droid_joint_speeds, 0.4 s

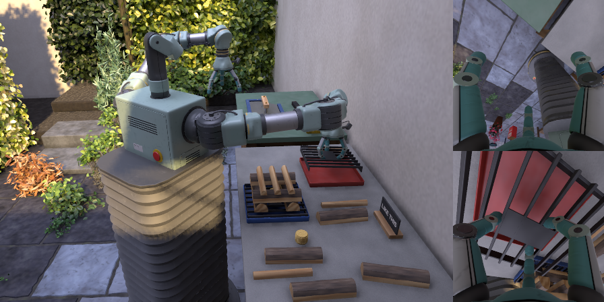R joints 97 50 -107 73 -115 103 -45, 553 -411 937, -7 -4 -100, -81 -58 8, 67, tips 0 -55 146, 31 18 146, -29 19 146. L joints 120 26 -102 84 -103 116 -57, 523 131 1152, 0 0 -100, 26 -97 0, 142, tips 0 82 147, 71 -41 147, -71 -41 147. Torso joints 368. Base. Camera -686 -880 1624, 68 57 -46, 63 -78 -4

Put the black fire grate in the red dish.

[-0.07, -0.01, 0.01, -0.04, 0.01, -0.06, -0.03, 0.63, 0.000, 0.000, 0.000, 0.004, 0.000, 0.000, 0.000, 0.000, 0.000, 0.00, 0.00, 0.00, 0.00, 0.00, 0.00, 0.00, 0.00, 0.000, 0.000, 0.000, 0.000, 0.000, 0.000, 0.000, 0.000, 0.000, 0.000, 0.000, 0.000, 0.000]
